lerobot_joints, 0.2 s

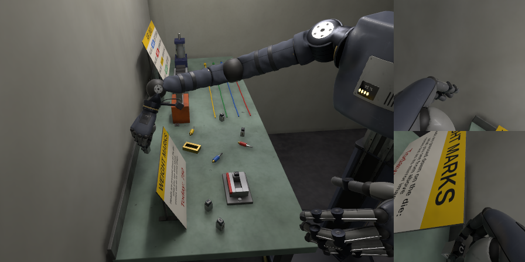R joints 50 48 -37 53 82 -59 -60, 656 -462 107, 13 -15 -98, 74 67 0, 8, tips 15 31 124, 15 63 125, 7 44 65, -10 41 57, -21 41 52. L joints 27 23 3 126 51 -76 62, 541 156 389, 28 -85 -44, -96 -26 -12, 96, tips 15 12 123, 21 -106 124, 4 -106 125, -13 -107 122, -28 -104 102. Torso joints 800. Base. Camera 823 274 714, -37 -71 -60, -87 50 -4
{"right_j1.pos": 49.9, "right_j2.pos": 47.8, "right_j3.pos": -37.4, "right_j4.pos": 53.2, "right_j5.pos": 81.8, "right_j6.pos": -58.8, "right_j7.pos": -59.9, "right_grip.pos": 8, "right_thumb_x.pos": 15.2, "right_thumb_y.pos": 30.9, "right_thumb_z.pos": 124.1, "right_index_x.pos": 15.2, "right_index_y.pos": 63.1, "right_index_z.pos": 125.1, "right_middle_x.pos": 6.8, "right_middle_y.pos": 44.0, "right_middle_z.pos": 64.9, "right_ring_x.pos": -9.5, "right_ring_y.pos": 40.8, "right_ring_z.pos": 57.4, "right_little_x.pos": -21.5, "right_little_y.pos": 41.1, "right_little_z.pos": 52.0, "left_j1.pos": 26.6, "left_j2.pos": 23.0, "left_j3.pos": 3.1, "left_j4.pos": 126.4, "left_j5.pos": 50.9, "left_j6.pos": -76.2, "left_j7.pos": 62.2, "left_grip.pos": 100, "left_thumb_x.pos": 15.0, "left_thumb_y.pos": 12.0, "left_thumb_z.pos": 123.1, "left_index_x.pos": 21.1, "left_index_y.pos": -105.6, "left_index_z.pos": 124.2, "left_middle_x.pos": 4.0, "left_middle_y.pos": -106.2, "left_middle_z.pos": 125.3, "left_ring_x.pos": -12.6, "left_ring_y.pos": -106.9, "left_ring_z.pos": 121.5, "left_little_x.pos": -28.1, "left_little_y.pos": -104.4, "left_little_z.pos": 102.2, "t1.pos": 800.3, "forward.pos": 0.0, "left.pos": 0.0, "turn_left.pos": 0.0}

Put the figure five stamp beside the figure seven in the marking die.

{"right_j1.pos": 51.5, "right_j2.pos": 52.4, "right_j3.pos": -37.9, "right_j4.pos": 64.0, "right_j5.pos": 75.8, "right_j6.pos": -61.0, "right_j7.pos": -41.7, "right_grip.pos": 0, "right_thumb_x.pos": 16.2, "right_thumb_y.pos": 41.7, "right_thumb_z.pos": 121.2, "right_index_x.pos": 16.6, "right_index_y.pos": 52.4, "right_index_z.pos": 122.1, "right_middle_x.pos": 6.7, "right_middle_y.pos": 44.0, "right_middle_z.pos": 63.6, "right_ring_x.pos": -10.5, "right_ring_y.pos": 41.7, "right_ring_z.pos": 56.7, "right_little_x.pos": -21.3, "right_little_y.pos": 41.4, "right_little_z.pos": 51.1, "left_j1.pos": 26.5, "left_j2.pos": 23.0, "left_j3.pos": 3.2, "left_j4.pos": 126.4, "left_j5.pos": 50.9, "left_j6.pos": -76.2, "left_j7.pos": 62.2, "left_grip.pos": 100, "left_thumb_x.pos": 15.0, "left_thumb_y.pos": 12.0, "left_thumb_z.pos": 123.1, "left_index_x.pos": 21.1, "left_index_y.pos": -105.6, "left_index_z.pos": 124.2, "left_middle_x.pos": 4.0, "left_middle_y.pos": -106.2, "left_middle_z.pos": 125.3, "left_ring_x.pos": -12.6, "left_ring_y.pos": -106.9, "left_ring_z.pos": 121.5, "left_little_x.pos": -28.1, "left_little_y.pos": -104.4, "left_little_z.pos": 102.2, "t1.pos": 800.3, "forward.pos": 0.0, "left.pos": 0.0, "turn_left.pos": 0.0}
